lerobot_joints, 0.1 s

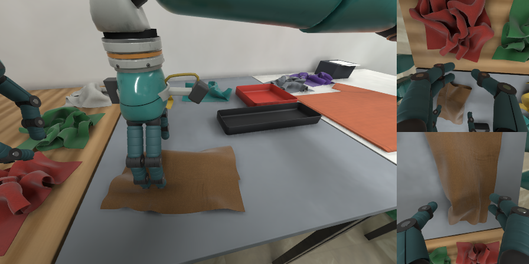R joints 75 26 -67 100 -109 95 95, 384 13 60, -1 0 -100, -98 18 1, 97, tips 0 -58 146, 12 57 147, -12 57 147. L joints 89 68 -86 116 -90 74 67, 405 206 105, -1 0 -100, 100 0 -1, 30, tips 0 24 145, 12 -23 147, -12 -23 147. Torso joints 481. Base. Head -12 38. Camera 193 -18 248, 77 -17 -61, -21 -98 0
{"right_j1.pos": 75.1, "right_j2.pos": 26.0, "right_j3.pos": -66.6, "right_j4.pos": 99.5, "right_j5.pos": -109.0, "right_j6.pos": 94.8, "right_j7.pos": 95.4, "right_grip.pos": 77, "right_thumb_x.pos": 0.0, "right_thumb_y.pos": -57.6, "right_thumb_z.pos": 145.6, "right_index_x.pos": 11.5, "right_index_y.pos": 56.9, "right_index_z.pos": 146.8, "right_middle_x.pos": -11.5, "right_middle_y.pos": 56.8, "right_middle_z.pos": 146.8, "left_j1.pos": 89.0, "left_j2.pos": 67.6, "left_j3.pos": -86.4, "left_j4.pos": 115.7, "left_j5.pos": -89.8, "left_j6.pos": 73.7, "left_j7.pos": 66.7, "left_grip.pos": 24, "left_thumb_x.pos": 0.0, "left_thumb_y.pos": 24.2, "left_thumb_z.pos": 145.2, "left_index_x.pos": 11.5, "left_index_y.pos": -22.8, "left_index_z.pos": 146.9, "left_middle_x.pos": -11.5, "left_middle_y.pos": -22.7, "left_middle_z.pos": 146.5, "t1.pos": 480.7, "forward.pos": 0.0, "left.pos": 0.0, "turn_left.pos": 0.0, "pan.pos": -12.1, "tilt.pos": 37.9}

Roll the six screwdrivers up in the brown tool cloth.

{"right_j1.pos": 74.7, "right_j2.pos": 25.8, "right_j3.pos": -67.0, "right_j4.pos": 99.2, "right_j5.pos": -109.4, "right_j6.pos": 94.4, "right_j7.pos": 95.2, "right_grip.pos": 77, "right_thumb_x.pos": 0.0, "right_thumb_y.pos": -57.9, "right_thumb_z.pos": 145.5, "right_index_x.pos": 11.5, "right_index_y.pos": 57.3, "right_index_z.pos": 146.8, "right_middle_x.pos": -11.5, "right_middle_y.pos": 56.5, "right_middle_z.pos": 146.6, "left_j1.pos": 89.0, "left_j2.pos": 67.6, "left_j3.pos": -86.4, "left_j4.pos": 115.7, "left_j5.pos": -89.8, "left_j6.pos": 73.7, "left_j7.pos": 66.7, "left_grip.pos": 24, "left_thumb_x.pos": 0.0, "left_thumb_y.pos": 24.4, "left_thumb_z.pos": 145.4, "left_index_x.pos": 11.5, "left_index_y.pos": -22.8, "left_index_z.pos": 146.1, "left_middle_x.pos": -11.5, "left_middle_y.pos": -23.2, "left_middle_z.pos": 146.5, "t1.pos": 480.7, "forward.pos": -0.1, "left.pos": 0.2, "turn_left.pos": 0.0, "pan.pos": -12.1, "tilt.pos": 37.8}
